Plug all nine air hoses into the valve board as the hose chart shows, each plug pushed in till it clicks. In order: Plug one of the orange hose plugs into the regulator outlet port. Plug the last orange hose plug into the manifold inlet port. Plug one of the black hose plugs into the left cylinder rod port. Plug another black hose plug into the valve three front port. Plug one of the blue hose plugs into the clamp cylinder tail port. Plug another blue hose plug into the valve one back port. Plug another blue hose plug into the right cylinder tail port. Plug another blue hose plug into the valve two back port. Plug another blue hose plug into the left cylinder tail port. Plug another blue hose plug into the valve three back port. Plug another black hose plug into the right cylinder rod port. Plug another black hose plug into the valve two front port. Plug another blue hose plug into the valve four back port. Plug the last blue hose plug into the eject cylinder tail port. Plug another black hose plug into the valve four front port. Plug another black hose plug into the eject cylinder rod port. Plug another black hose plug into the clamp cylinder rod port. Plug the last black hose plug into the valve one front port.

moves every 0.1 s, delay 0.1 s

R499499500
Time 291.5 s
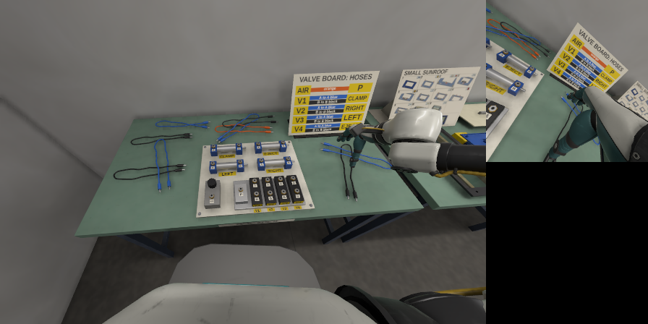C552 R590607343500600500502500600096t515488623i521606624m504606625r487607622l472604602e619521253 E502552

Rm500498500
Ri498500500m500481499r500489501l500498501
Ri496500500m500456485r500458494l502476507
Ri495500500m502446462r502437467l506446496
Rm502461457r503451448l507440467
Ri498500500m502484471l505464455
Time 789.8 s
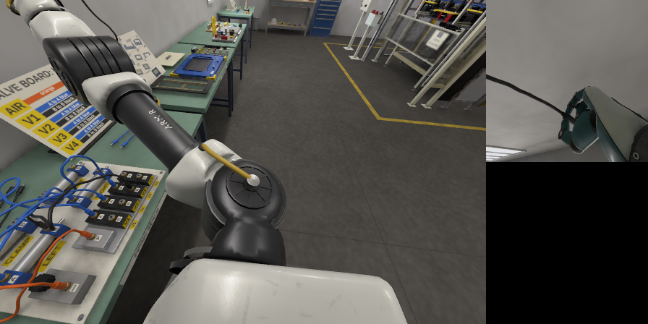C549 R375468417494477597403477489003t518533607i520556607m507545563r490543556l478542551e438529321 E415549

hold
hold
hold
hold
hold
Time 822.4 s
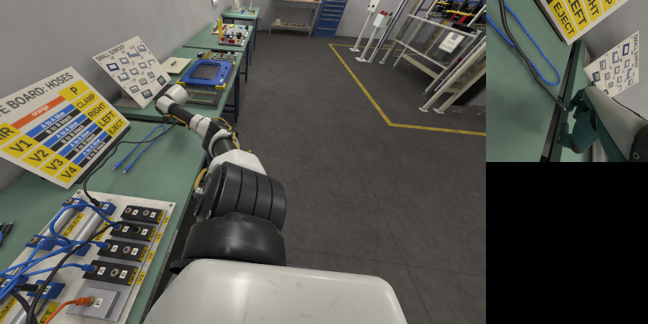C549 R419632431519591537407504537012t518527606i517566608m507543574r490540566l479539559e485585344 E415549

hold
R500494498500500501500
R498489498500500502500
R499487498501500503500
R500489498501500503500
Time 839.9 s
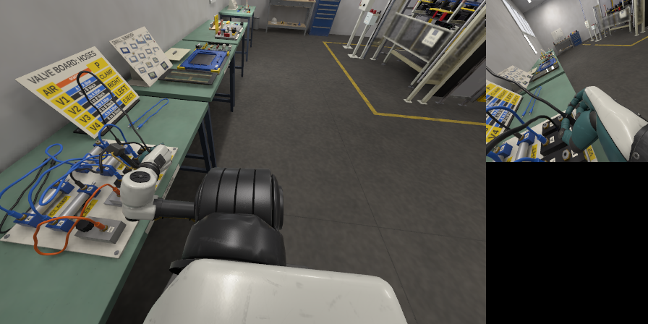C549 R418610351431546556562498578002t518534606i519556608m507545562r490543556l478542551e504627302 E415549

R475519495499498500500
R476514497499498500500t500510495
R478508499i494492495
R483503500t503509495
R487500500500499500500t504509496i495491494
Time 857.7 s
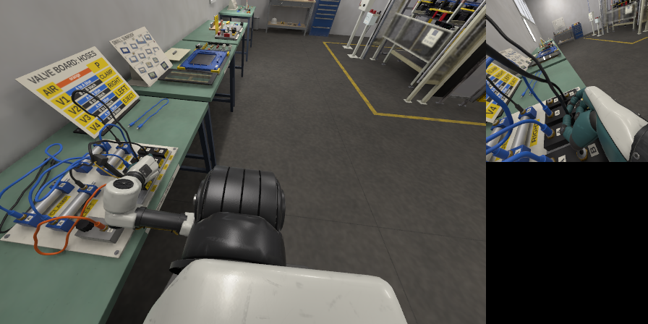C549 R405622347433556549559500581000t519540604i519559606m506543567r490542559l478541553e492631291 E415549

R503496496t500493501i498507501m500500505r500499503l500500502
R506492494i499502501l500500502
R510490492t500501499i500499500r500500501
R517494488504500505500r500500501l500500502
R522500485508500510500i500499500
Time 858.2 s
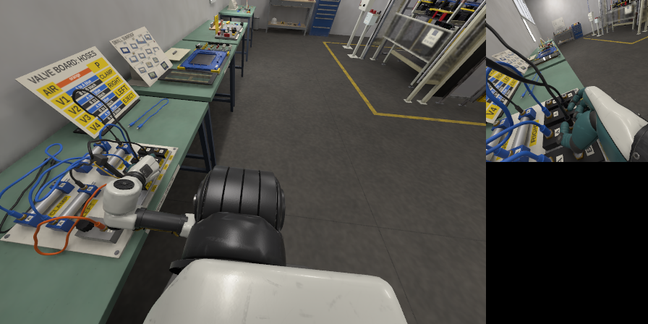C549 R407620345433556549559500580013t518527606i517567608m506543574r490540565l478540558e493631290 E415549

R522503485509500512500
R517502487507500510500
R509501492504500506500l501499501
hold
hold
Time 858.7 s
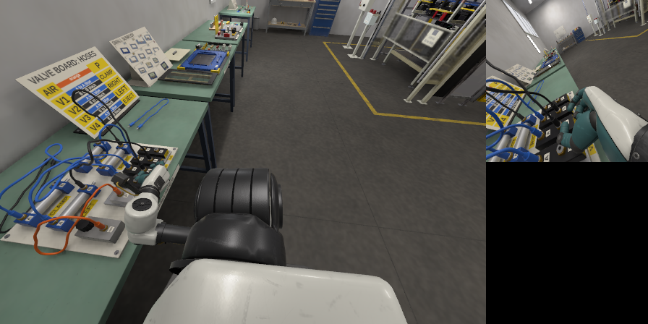C549 R416620339426538555560500580012t518528606i517566608m506543574r490540566l478539559e508632282 E415549

hold
hold
hold
R502491498t499489501i499512500
R504483496t498483509i498521513
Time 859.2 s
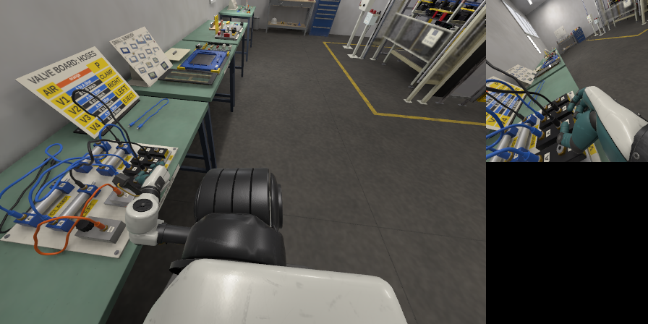C549 R416620339426538555559500580013t518527606i517567608m506543574r490540566l479539560e509632282 E415549

R505480495t498481515i498517515
R504482496t498487513
R502489497t499494507i500503504
hold
R500498499t500499501
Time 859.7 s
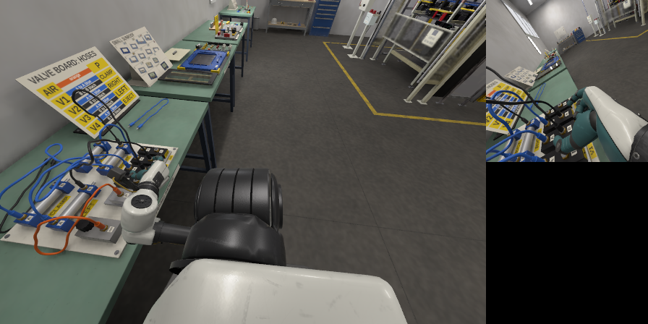C549 R418613338425538555559500580046t515505623i515588624m506543575r490540566l479539560e507632281 E415549

hold
hold
Rt500499500 B499499501
B498498502
B497496504
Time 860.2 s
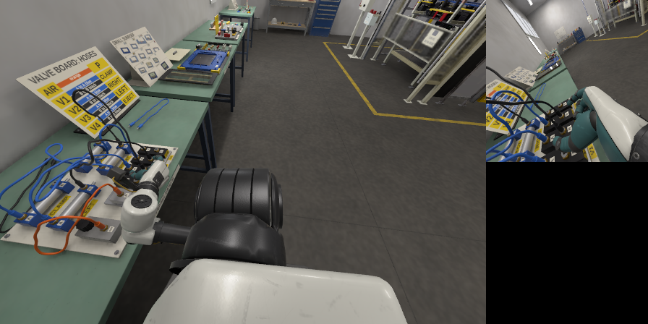C549 R418613338425538555560500580047t515504623i515589624m506543575r490540566l479539560e507632281 E415549

B495494506
B493493507
B492492508
B491490510
B490488512
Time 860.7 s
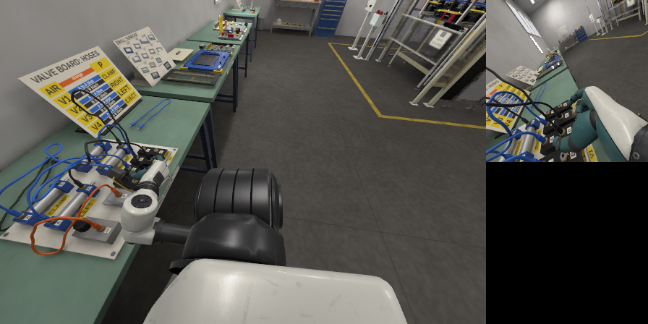C549 R418613338426538555560500580047t515504623i515589624m506543575r490540566l479539560e507632281 E415549

B489486514
B487485515
B485483517
B485482518
B483480520
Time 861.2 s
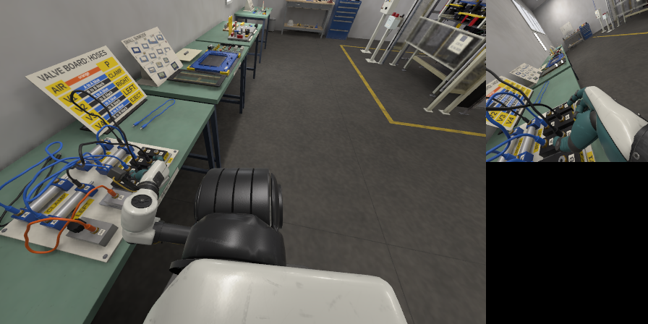C549 R418613338426538555560500580047t515504623i515589624m506543575r490540566l479539560e507632281 E415549

B482479521
B481478522
R500499499 B480476524
B478474525
B478474525
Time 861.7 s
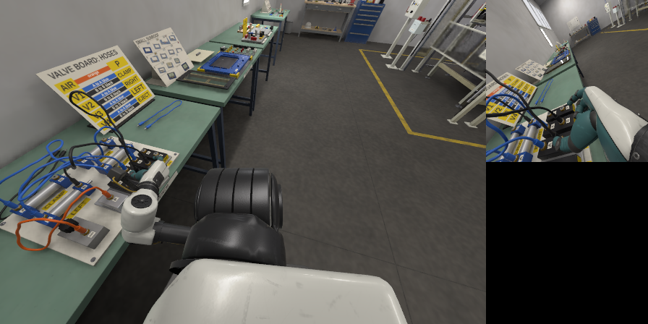C549 R418613338426538555560500580047t515504623i515589624m506543575r490540566l479539560e507632280 E415549

B477473527
B476471529
B475470530
B474469531
B473469531
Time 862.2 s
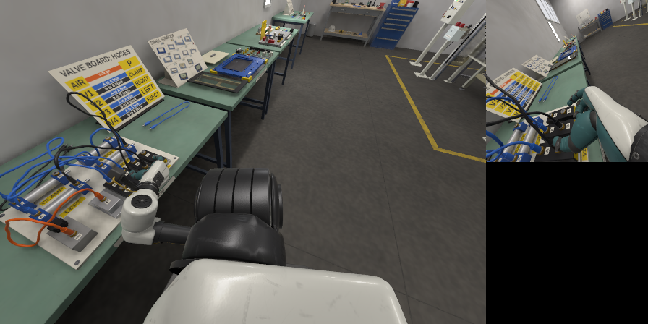C549 R418613338426538555560500580047t515504623i515589624m506543575r490540566l479539560e507632280 E415549

B472467532
B472466534
B471465534
B470464535
B471464535
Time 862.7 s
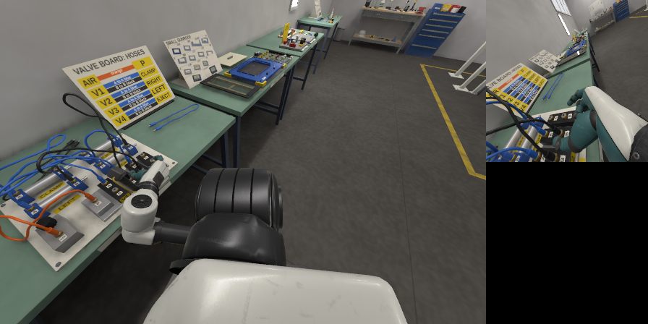C549 R418613338426538555560500580047t515504623i515589624m506543575r490540566l479539560e506632280 E415549

B470464536
B469463537
B469463537
B468461538
B468461538
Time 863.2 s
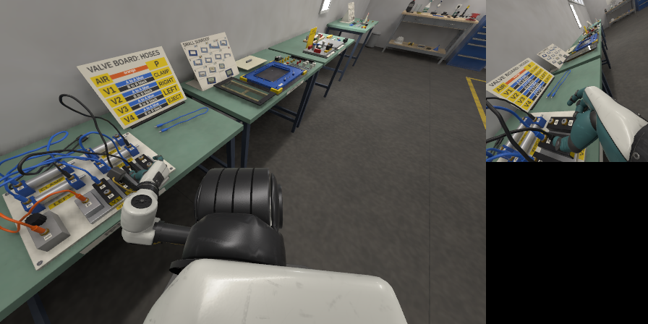C549 R418613338426538555560500580047t515504623i515589624m506543575r490540566l479539560e506632280 E415549

B468462537
B468461538
B468461538
B468461538
B467460539
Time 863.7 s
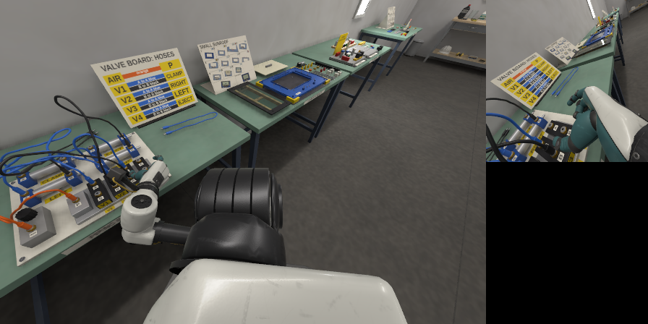C549 R418613338426538555560500580047t515504623i515589624m506543575r490540566l479539560e506632279 E415549

B468461538
B468461538
B468462538
B468461539
B469463537
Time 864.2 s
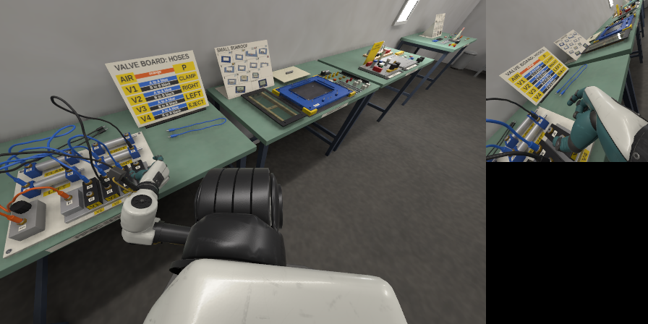C549 R418613338425538555560500580047t515504623i515589624m506543575r490540566l479539560e506632279 E415549

B468462537
B469463536
B470464536
B470464536
B471464535
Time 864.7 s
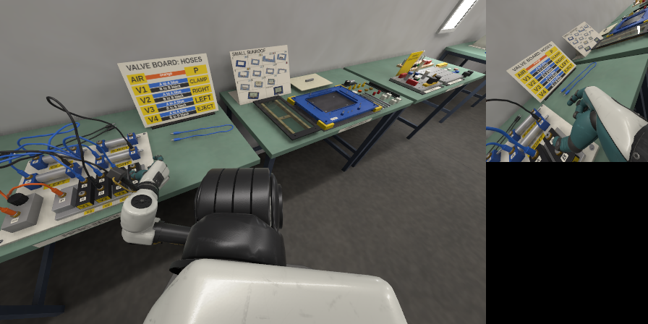C549 R418613338425538555560500580047t515504623i515589624m506543575r490540566l479539560e506632279 E415549

B471465534
B472466533
B473467532
B473468532
B474470531
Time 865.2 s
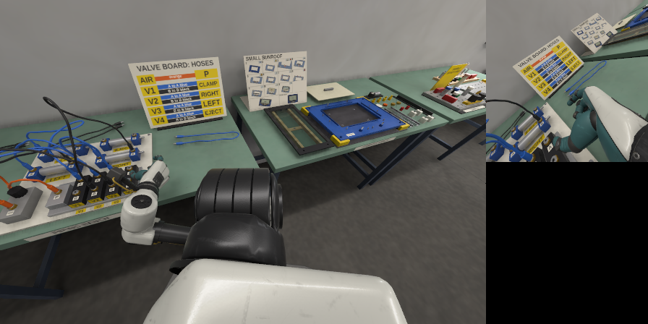C549 R418613338425538555560500580047t515504623i515589624m506543575r490540566l479539560e506632279 E415549

B475470530
B476471528
B477472527
B478474526
B479476525
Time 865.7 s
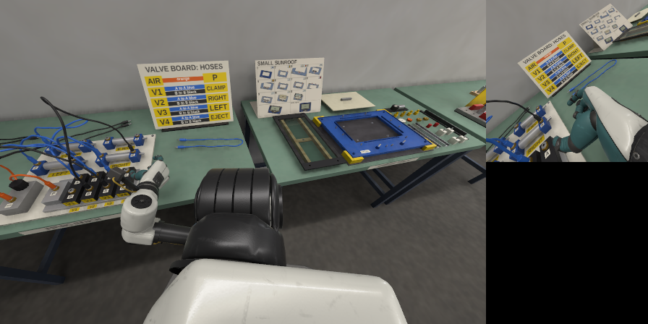C549 R418613338425538555560500580047t515504623i515589624m506543575r490540566l479539560e506632280 E415549

B480477523
B481477522
B482479521
B483481520
B485482517
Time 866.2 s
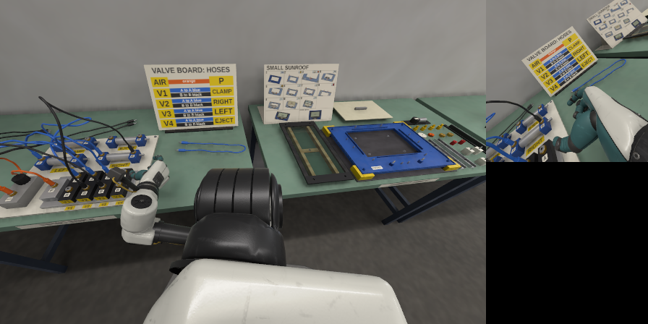C549 R418613338425538555560500580047t515504623i515589624m506543575r490540566l479539560e506632280 E415549

B486483516
B487486515
B489487513
B490488512
B491490510
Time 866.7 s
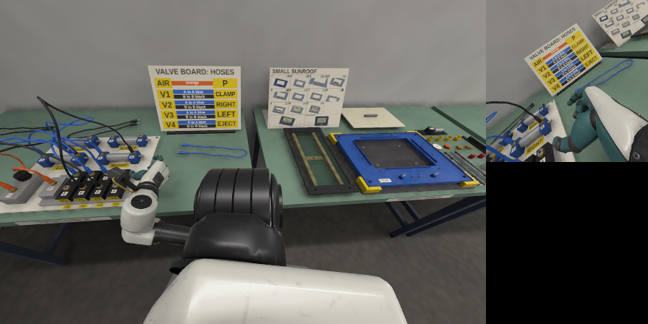C549 R418613338425538555560500580047t515504623i515589624m506543575r490540566l479539560e507632280 E415549

B493492508
B494493507
B495494506
B497496504
B498498502
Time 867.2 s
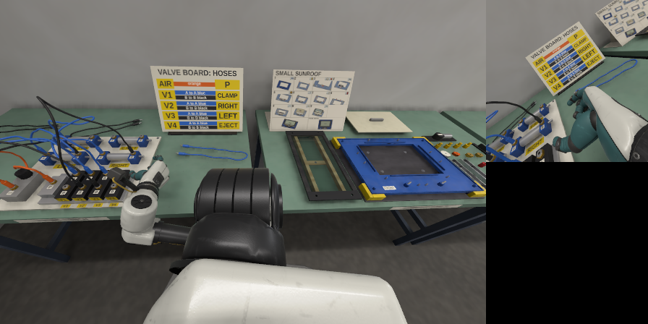C549 R418613338425538555560500580047t515504623i515589624m506543575r490540566l479539560e507632281 E415549

hold
hold
hold
hold
hold
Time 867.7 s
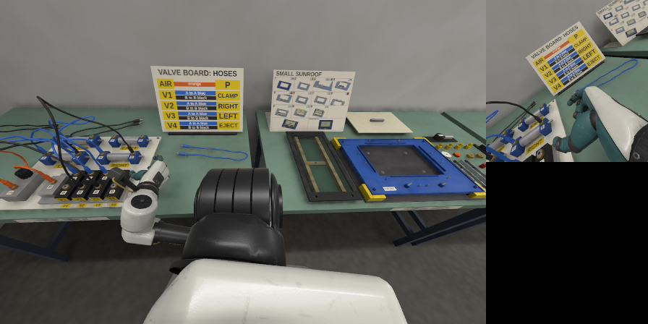C549 R418613338425538555559500580047t515504623i515589624m506543575r490540566l479539560e507632281 E415549

R500498502501498495500
R500497505502496490500
R501496508503494486500
R501496510504492482500
R500495513505490477500
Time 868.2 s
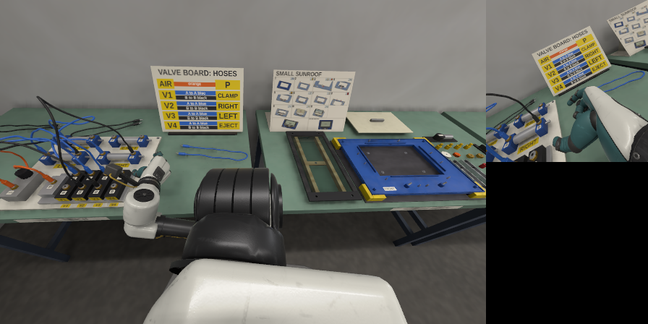C549 R418613341429548551553488584047t515504623i515589624m506543575r490540566l479539560e508632287 E415549

R500494515505488474500
R499493516505487472500
R498493516505487470500
R498494515505489470500
R497494514505490470500
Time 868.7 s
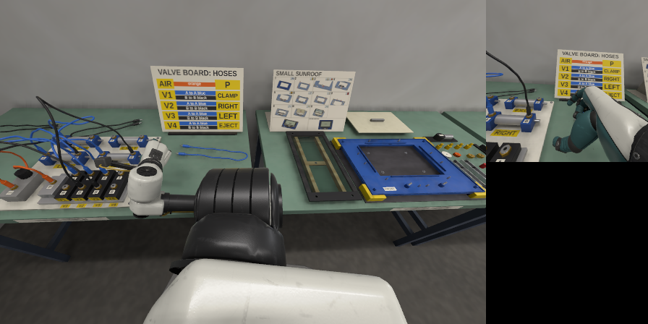C549 R419611349449575543519461590047t515504623i515589624m506543575r490540566l479539560e509624309 E415549

R497495513505490469500
R497496513504490469500
R497496513502489469500
R496496513501488470500
R496497512500487470500
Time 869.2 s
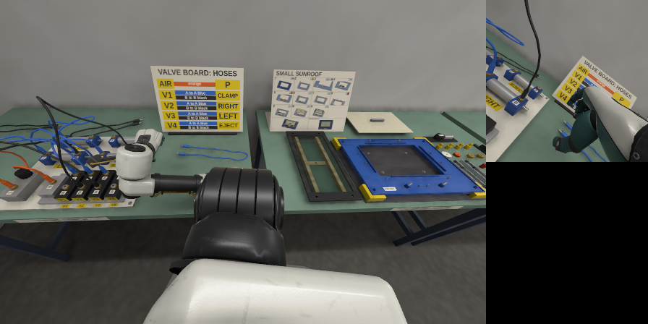C549 R419610357489590542476456587047t515504623i515589624m506543575r490540566l479539560e502616322 E415549

R497498511498487470500
R497498510496485472500
R496498510494484473500
R497498510493483474500
R497498509492481475500
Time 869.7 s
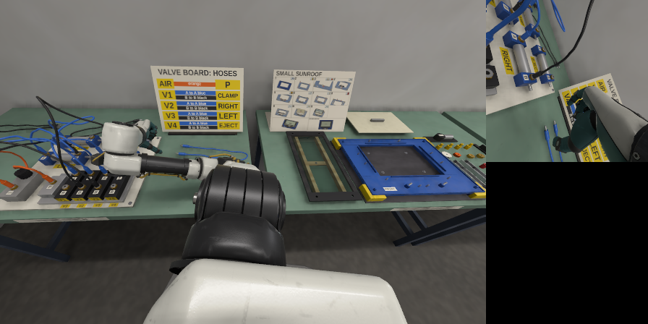C549 R419610364526589538437486576047t515504623i515589624m506543575r490540566l479539560e493609329 E415549

R498499507491479477500
R498499507490479479500
R499499507489478480500
R500499506488477481500
R501498505487476483500
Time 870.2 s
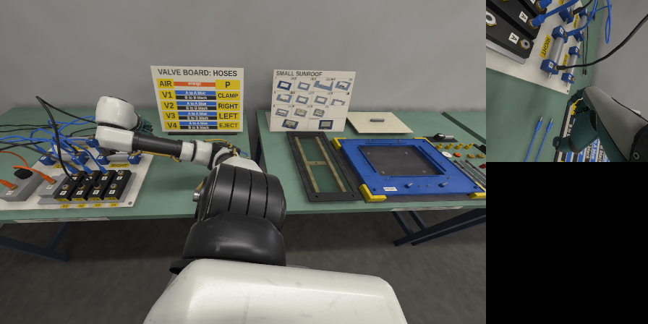C549 R419610368547580538415529545047t515504623i515589624m506543575r490540566l479539560e488600336 E415549

R501498505485476485500
R503498504485475487500
R504498504484474488500
R505497504483474490500
R505497503483474493500
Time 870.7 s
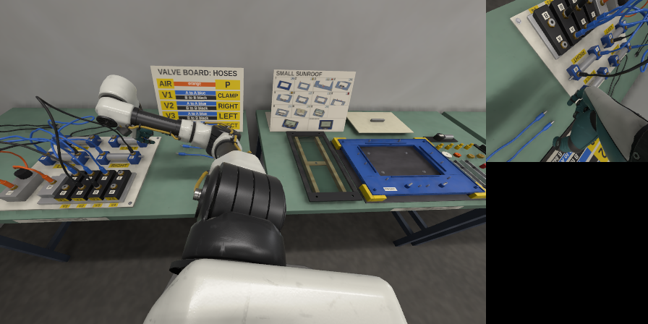C549 R420610371550577540419557492047t515504623i515589624m506543575r490540566l479539560e487589343 E415549

R506498504483473496500
R507498504482473498500
R508498504482473501500
R508499503482474503500
R509500504482474506500
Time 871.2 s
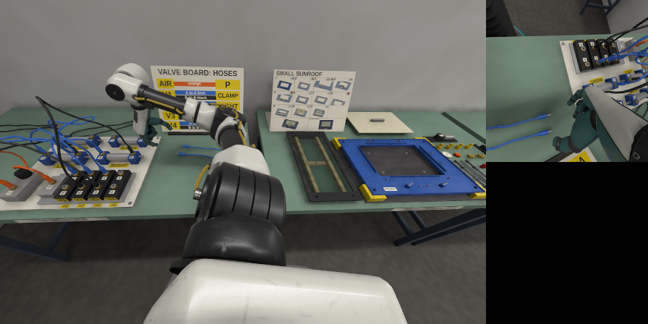C549 R423610374535587535440550438047t515504623i515589624m506543575r490540566l479539560e491576349 E415549

R509501504481474509500
R510503504482476511500
R511505504483476514500
R512506504484477517500
R513508504486479520500
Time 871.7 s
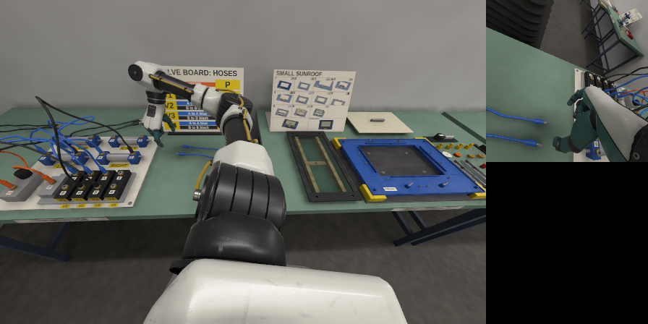C549 R427613376504599514471514405047t515504623i515589624m506543575r490540566l479539560e495567352 E415549

R514512504488480523500
R514515503491482524500
R512518502496488521500
R509520501501493517500
R505519498503497509500
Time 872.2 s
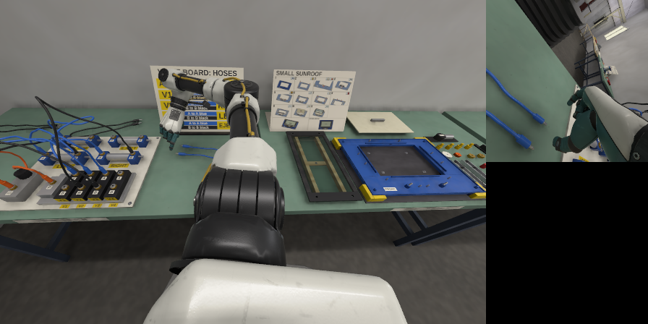C549 R431622378464593494500494400047t515504623i515589624m506543575r490540566l479539560e500558353 E415549

R503517496504501503500
R501514495504503501500
R502510496503502500500
R502504496502501500500
hold
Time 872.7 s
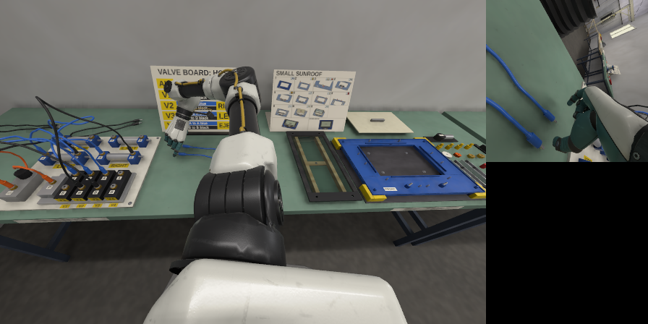C549 R431631378459591500499499400047t515504623i515589624m506543575r490540566l479539560e500551354 E415549

hold
hold
hold
R511500488496498497500
R521502479491496495500e489488499
R519505480492497496500e485487499
